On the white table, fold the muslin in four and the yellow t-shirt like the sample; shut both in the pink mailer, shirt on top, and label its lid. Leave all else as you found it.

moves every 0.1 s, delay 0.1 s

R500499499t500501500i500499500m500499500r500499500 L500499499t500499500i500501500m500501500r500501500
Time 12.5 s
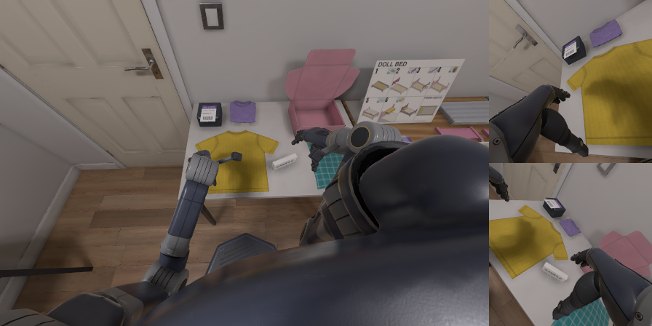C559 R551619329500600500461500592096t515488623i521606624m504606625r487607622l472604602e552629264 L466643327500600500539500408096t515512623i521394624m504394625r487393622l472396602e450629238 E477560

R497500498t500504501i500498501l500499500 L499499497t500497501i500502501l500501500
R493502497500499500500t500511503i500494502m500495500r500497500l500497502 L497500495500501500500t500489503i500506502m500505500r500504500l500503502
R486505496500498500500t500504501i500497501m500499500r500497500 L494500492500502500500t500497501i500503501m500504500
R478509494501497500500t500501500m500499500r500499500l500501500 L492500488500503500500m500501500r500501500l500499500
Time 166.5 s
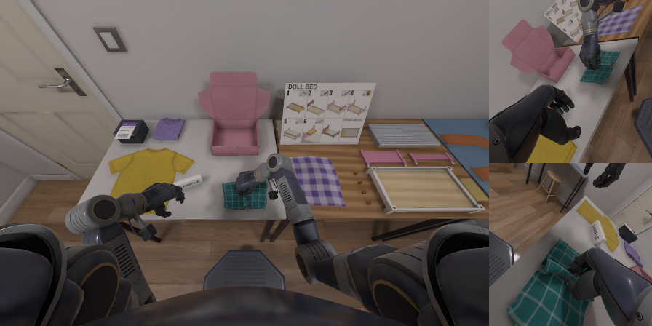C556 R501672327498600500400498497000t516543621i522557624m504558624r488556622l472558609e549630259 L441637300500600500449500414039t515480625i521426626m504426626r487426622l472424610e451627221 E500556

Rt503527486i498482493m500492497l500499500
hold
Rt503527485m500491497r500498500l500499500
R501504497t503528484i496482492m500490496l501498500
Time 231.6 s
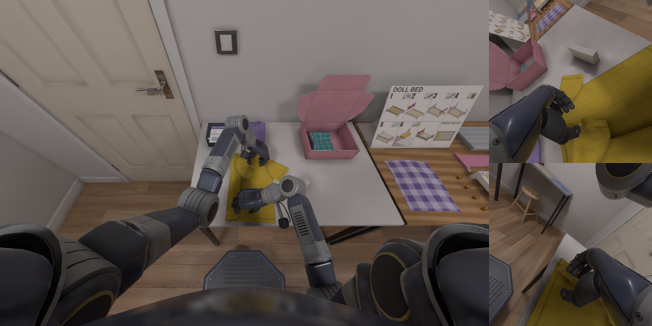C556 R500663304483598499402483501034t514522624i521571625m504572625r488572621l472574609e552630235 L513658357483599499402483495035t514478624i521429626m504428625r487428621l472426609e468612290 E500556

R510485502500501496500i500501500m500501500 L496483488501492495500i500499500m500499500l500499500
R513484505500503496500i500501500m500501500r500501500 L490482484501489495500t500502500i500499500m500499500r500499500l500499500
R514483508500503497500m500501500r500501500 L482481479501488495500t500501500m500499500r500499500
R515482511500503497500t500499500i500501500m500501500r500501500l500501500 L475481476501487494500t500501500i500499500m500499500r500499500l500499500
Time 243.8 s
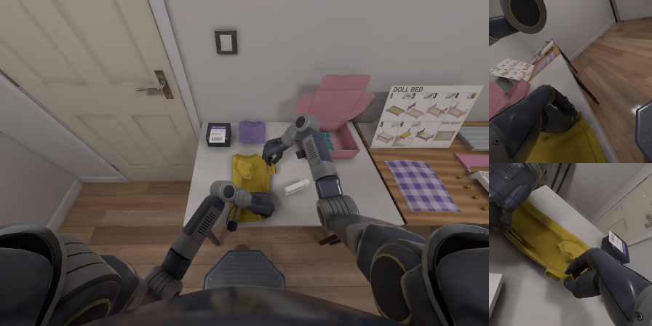C556 R531656357512599499401512504000t516542623i521558626m504555625r487552622l472554610e564617287 L520669302519598499402519503000t513453622i521447625m504447625r487452621l472450609e445631241 E500556

R482497500500499493500 L497499499499500492500
R481498499500499494500 L496499499499499492500
R480500499500500494500 L496499500500499492500
R480500500500500493500 L496499499500499492500
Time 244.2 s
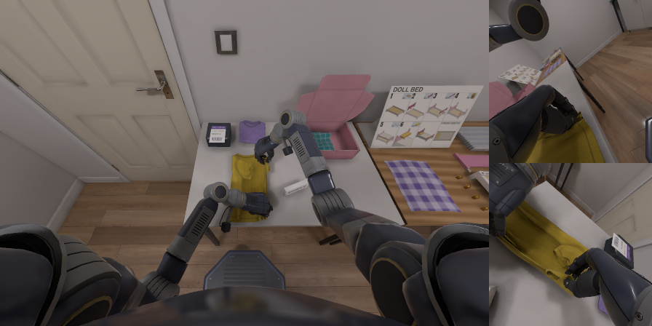C556 R523654357522598499402522502000t516543623i521558626m504555625r487551622l473553610e561615290 L519668302531595499405531502000t513454622i521448626m504448625r487453621l472451609e444631238 E500556

R480501500500499493500 L495499499500499492500
R480501499500499494500 L495500499500499492500
R480502499500499494500 L496500499500500492500
R481503499501500494500 L496500499500500493500
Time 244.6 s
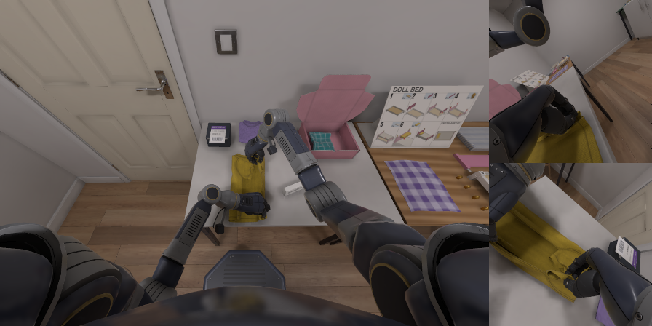C556 R515655357532595499405532501000t516542623i521558626m504555625r487551622l473553610e556612294 L517668302542591499409542501000t513454622i521448626m504448625r487453621l472451609e443630236 E500556

R482506499501500494500 L496501499500500494500
R483510499500500495500 L496501499500500494500
R485513499500500495500 L496501499500500494500
R486513500500500495500 L496501500500500494500
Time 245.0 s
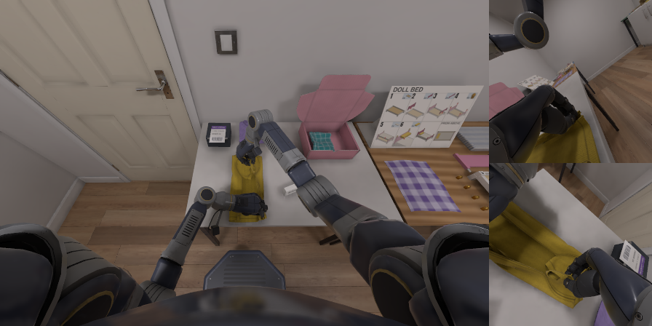C556 R507658357541591499409541501000t516542623i521558626m504555625r487551622l473553610e551610297 L516668302551586499414551501000t513454622i521448626m504448625r487453621l472451609e443630234 E500556

R488512499500500496500 L497501500500500495500
R491510499501500497500 L498500499500500497500
R494507499 L498500498500500498500
R497504499500500499500
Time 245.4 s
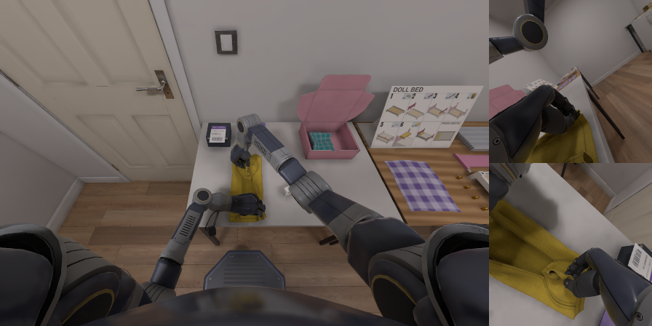C556 R502663357547589499411547501000t516542623i521558626m504555625r487551622l473553610e546607299 L515668302557582499418557501000t513454622i521448626m504448625r487453621l472451609e444630234 E500556

R498502499 L500501499500500499500
hold
hold
hold
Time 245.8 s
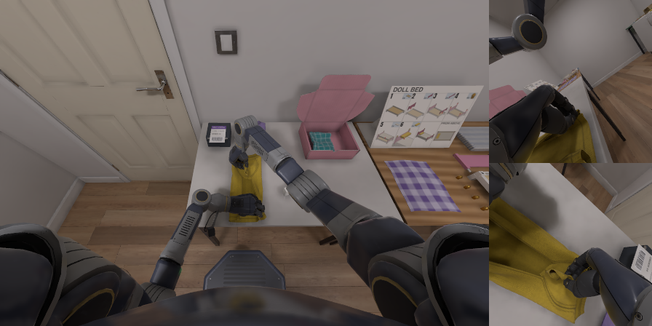C556 R501664358548588499412548501000t516542623i521558626m504555625r487551622l473553610e544607299 L514668302559581499419559500000t513454622i521448626m504448625r487453621l472451609e444630234 E500556

hold
hold
hold
L501500499
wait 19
R500500499 L500499499t503498499i499504498m500501499r500498500l500498500
L500498499t502504501i500499499m500498500r500493500l500495500
R499501498 L500498499t502512503i500493500m500493501r500490500l499486501
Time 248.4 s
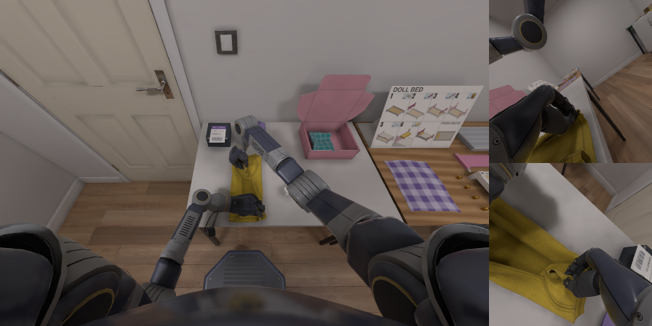C556 R501665358547588499412547501000t516542623i521558626m504555625r487551622l473553610e544607299 L515668302559581499419559500000t513454622i521448626m504448625r487453621l472451609e444630234 E500556

R499501498501499500500 L501498499t502509502i500495500m500495500l500493500
R499501499 L501497499501500502500t501511501i500492500m500492500r501491500l500493500
L501496499501500503500t500504500i500497500m500497500r500495500l501497500
R499500499 L501496499500500505500t500507500i500493500m500494500r500492500l500492500
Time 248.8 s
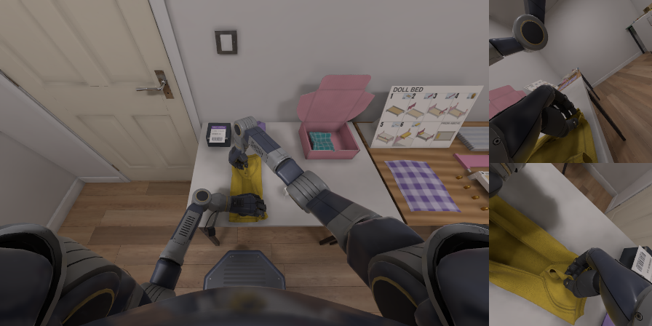C556 R501665357547588500412547501000t516542623i521558626m504555625r487551622l473553610e544607299 L515667302558582500418558501008t515464624i521441625m504441625r487442621l472441609e444630234 E500556

R498501499 L501496499500500507500t500504500i500496500m500497500r500496500l500494500
L501494499500500507500t500506500i500494500m500494500r500494500l500493500
R499500499 L501493499500500507500i500497500m500497500r500497500l500497500
R500500499 L502491500500500508500t500504500i500497500m500497500r500497500l500497500
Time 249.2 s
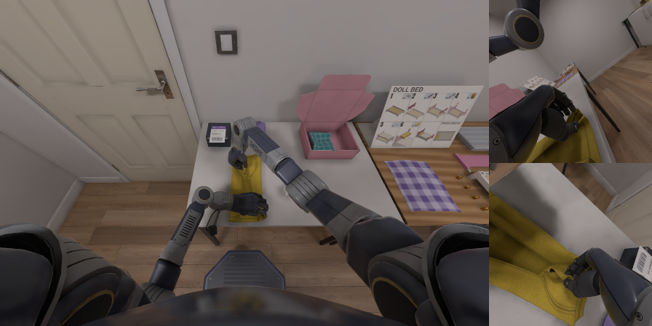C556 R500666358547588500412547501000t516542623i521558626m504555625r487551622l473553610e543607299 L515666302550586500414550501021t515471624i521435625m504435625r487435621l472433609e443630234 E500556

L503488500500500509500i500498500m500498500r500497500l500497500
R501500499 L504485500501500509500i500498500r500498500
R500501498 L505484501501500509500t500502500m500498500
L505485501500500509500
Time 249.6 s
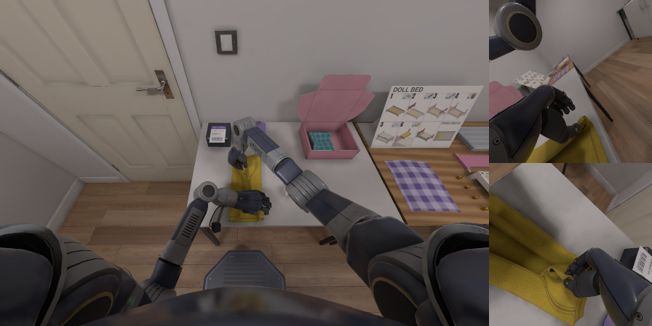C556 R500666358547588500412547501000t516542623i521558626m504555625r487551622l473553610e543607299 L515661302539592500408539501028t515474624i521432625m504432625r487431621l472429610e443630236 E500556

L505487501500500508500
L506488501500500508500
L506489501500500508500
L505491501500500506500
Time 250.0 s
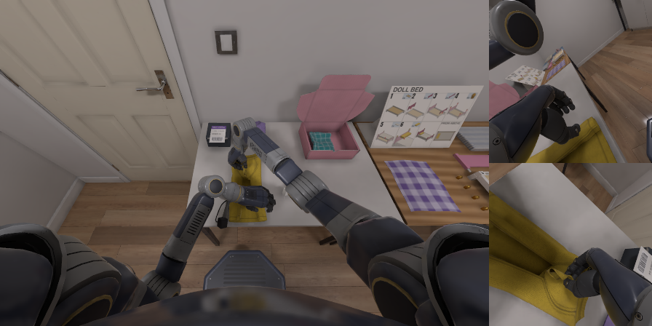C556 R500666357547588500412547501000t516542623i521558626m504555625r487551622l473553610e543607299 L517655303526596500404526501030t515476624i521431625m504430625r487431621l472428610e445631240 E500556

L505493501500500505500
L504495500500500504500
L502496500500500503500
hold
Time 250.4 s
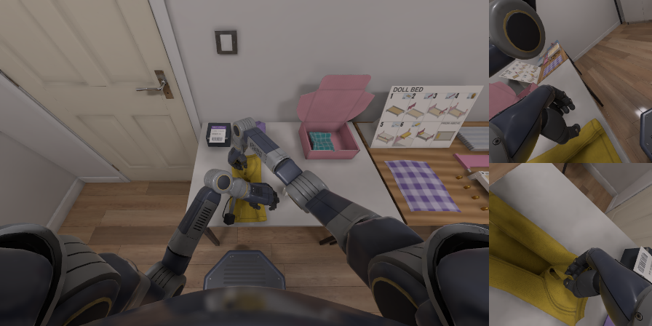C556 R500666357547588500412547501000t516542623i521558626m504555625r487551622l473553610e543607299 L519652304518598500402518501030t515476624i521431625m504430625r487431621l472428610e448631245 E500556

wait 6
Rt501516493i499488496m500496498
Rt503525487i499483493m500493497
Rt503526487i499482493 L500499499
L499498499
Rt502519491i499486494m501495498r500501500l500501500 L499498499500499501500
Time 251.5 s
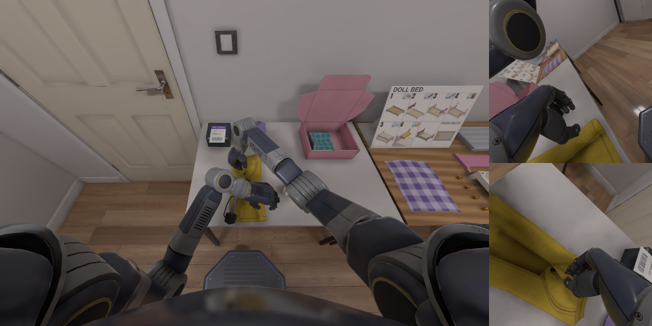C556 R500666357547588500412547501000t516543623i521557626m504554624r487551622l473553610e543607299 L519652304517599500401517501030t515476624i521431625m504430625r487431621l472428610e448631246 E500556

Rt500504498i499494498m501500500r500505500l499504500 L498498499
R500498499t499494501i500499500m500502501r500506500l500505500 L498498498500499500500
Rt499492501i500501499m500504500r500507500l500505500 L497497499500499500500
Rt499492501m500504500l500505500 L496497499500498501500
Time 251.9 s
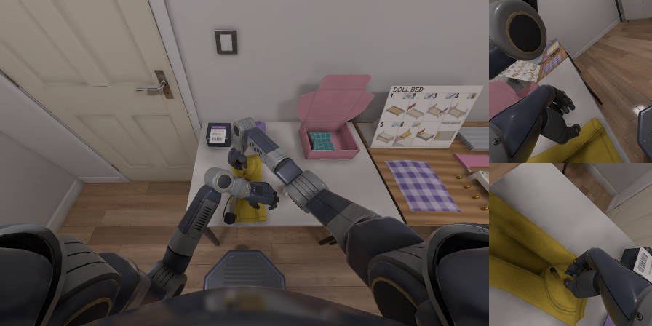C556 R500666357547588500412547501000t516541623i521557626m504555625r487555621l472556609e543607299 L518651304517599500401517499030t515476624i521431625m504430625r487431621l472428610e448631245 E500556

R500499499500500501500t499493500i500503499m500504500r500504500l500505500 L495497499
Rt500497500i500503500 L494496499501498501500
R500498499t500498500i500504500m500503500r500503500l500504500 L493496499
L493496499500498501500
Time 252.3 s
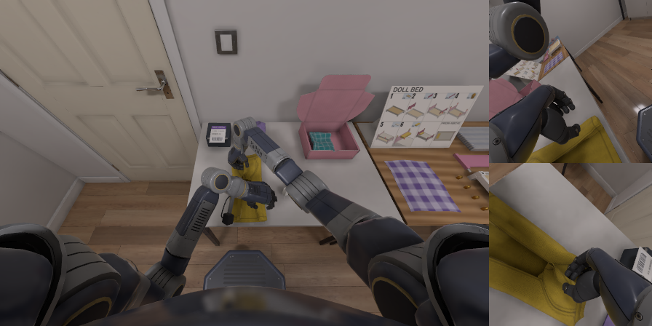C556 R500666357547588500412547501012t515533624i521560625m504560625r487560621l473562609e544607299 L516650304515599501401515497030t515476624i521431625m504430625r487431621l472428610e447631244 E500556

R500498499t500498500i500503500m500503500r500503500l500503500 L492496499500498501500
R500498499500500501500 L491496499500498501500
R500497499500500502500t500497500i500502500m500503500r500503500l500503500 L491496499500497501500
R500497499500500503500 L490496499500497501500
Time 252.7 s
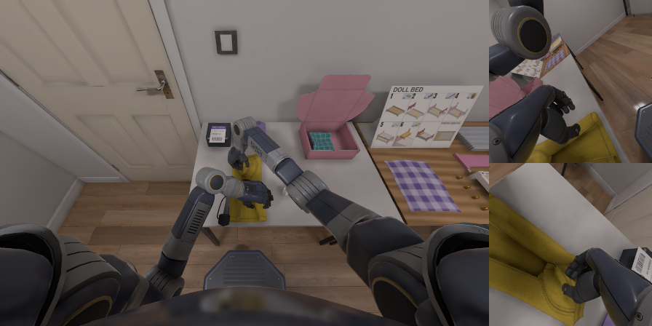C556 R499665357546589500411546501017t515531624i521563625m504563625r487563621l472566609e544607299 L512648304514599502401514494030t515476624i521431625m504430625r487431621l472428610e447631243 E500556

R499498499500500503500t500497500i500502500m500502500r500503500l500503500 L489495499500497501500
R499498499500500503500 L488495499499497502500
R499497499500500503500t500497500i500503500m500502500r500502500l500502500 L487496499500497502500
R498497499500500503500m500502500 L486496500500497501500
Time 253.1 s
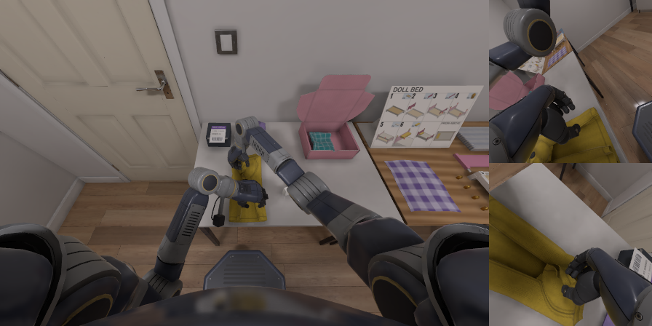C556 R499665357542591500409542500023t515528624i521565625m504566625r487567621l472569609e545608298 L507646304512599502401512489030t515476624i521431625m504430625r487431621l472428610e446631241 E500556

R498497499500500503500m500503500r500502500l500502500 L486496499500497501500
R498497499500500503500t501499500m500502500 L486496499500497501500
R497498499500500504500t501498500i500501500 L486497499500497501500
R496498499500500504500r500501500 L486497499500496501500
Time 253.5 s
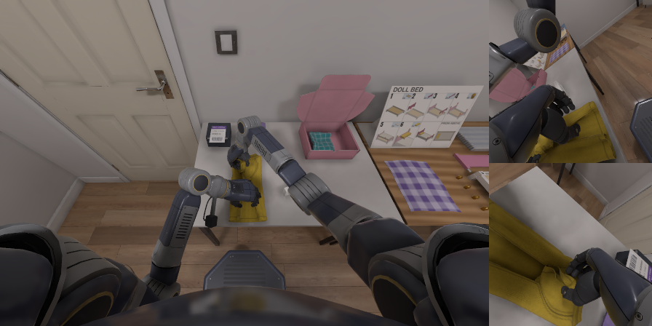C556 R498663357538593500407538500027t515526624i521568625m504569625r487569621l472571609e545608298 L501645304511599502402511484030t515476624i521431625m504430625r487431621l472428610e445631239 E500556

R496498499500500503500t500499500i500501500m500501500l500501500 L486496499499496501500
R495498499500500503500 L485496499499496501500
R494499499500500504500t500499500i500501500r500501500l500501500 L485497499500496501500
R494499499500500504500 L485497500500496502500
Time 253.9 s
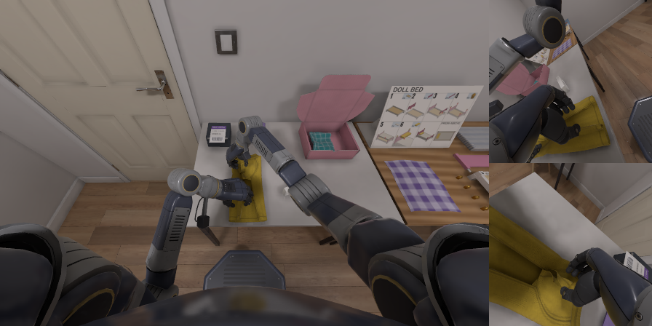C556 R495663357533594499406533500030t515525624i521569625m504569625r487570622l472571609e545609297 L494643304509600502403510479030t515476624i521431625m504430625r487431621l472428610e445631236 E500556

R495498499500500504500i500501500m500501500r500501500l500501500 L485497499500496502500
R496498499500500504500 L485497499500496501500
R498498499501500503500 L486499499500496501500
L492499499
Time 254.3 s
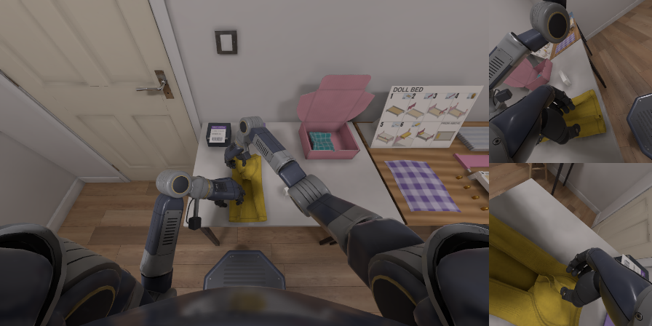C556 R493663357527596499404527500031t515524624i521570625m504570625r487571622l472572609e545609297 L487642304507600503404508472030t515476624i521431625m504430625r487431621l472428610e444630234 E500556

R500499499500501501500
hold
hold
R501497499500501501500t500499500i500501500l500501500 L494500500499498501500
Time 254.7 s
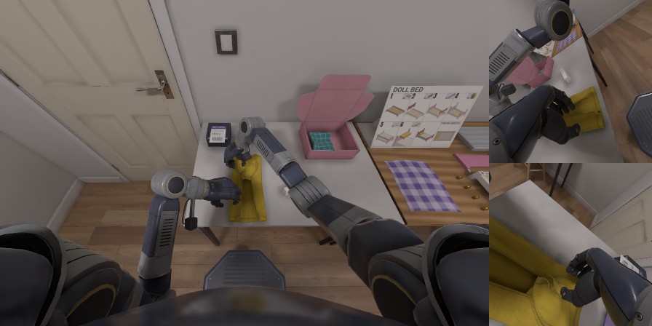C556 R493662357525597500403525501031t515524624i521570625m504571625r487571622l472572609e546610296 L485642304507600503405507471030t515476624i521431625m504430625r487431621l472428610e445630233 E500556

R502495498500502502500m500501500r500501500 L487500500499496501500
R502493497501502503500 L484500499499495501500
R501491497501503504500t500499500i500501500r500501500l500501500 L485500498499495501500
R501489496500503504500 L485500499500496501500
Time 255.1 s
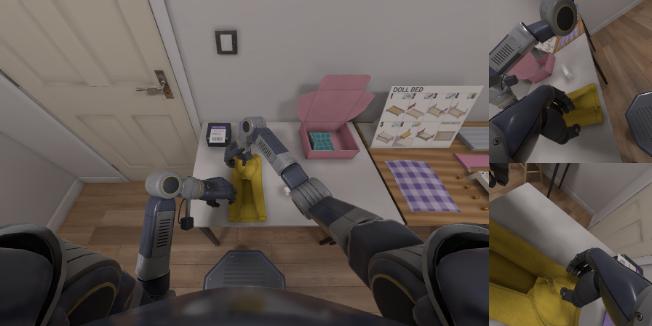C556 R493661357523597499403523504033t515523624i521571625m504571625r487571622l472573609e547611295 L481642304506600502406506466030t515476624i521431625m504430625r487431621l472428610e445630232 E500556

R502488496500503504500t500499500m500501500r500501500l500501500 L485499500500496501500
R502488495500503503500 L485499499500496501500
R502488495500504503500t500498500i500501500m500501500r500501500l500501500 L485500499500496501500
R502488494501506504500 L486500499499496501500
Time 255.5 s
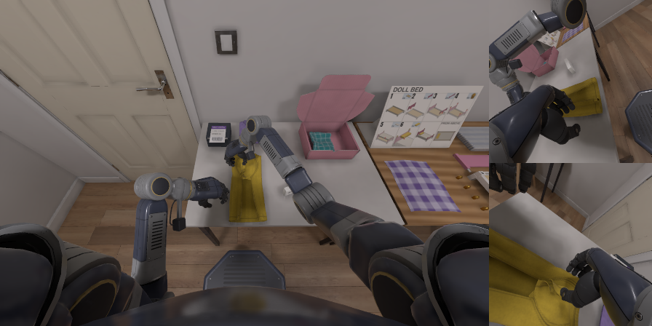C556 R493656356517599499402517508035t515522624i521571625m504572625r487572622l472574609e549613293 L474642305504600502409505460030t515476624i521431625m504430625r487431621l472428610e445630230 E500556

R505488492501508504500i500502500m500501500r500501500l500502500 L486500499499496501500
R510486490501511504500 L487499499500496502500
R515485487501514504500t500499500m500501500r500502500 L487499499500496502500
R520485484501515503500m500501500r500501500 L487500500499496501500
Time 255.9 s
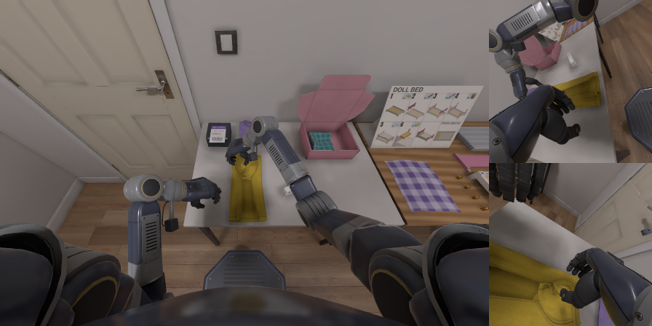C556 R495651353511599499403511521037t515521624i521573625m504573625r487573622l472576610e552618287 L468642304503600501411503454030t515476624i521431625m504430625r487431621l472428610e446630229 E500556

R523486482501515503500t500498500i500501500m500501500r500501500l500501500 L487500499499496501500
R525487480501515504500m500501500 L488499499500496501500
R527488479501515504500i500502500m500501500r500501500l500502500 L488499499500496501500
R527491478501514503500m500501500 L489500499500496501500
